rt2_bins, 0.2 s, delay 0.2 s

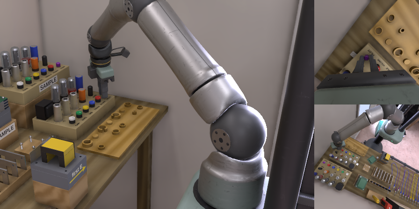R 575 -398 59, 5 -15 -99, -75 64 -13, 16. Camera -53 745 660, 31 -84 -44, -93 -36 3

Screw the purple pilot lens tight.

0 128 128 127 133 117 54 224
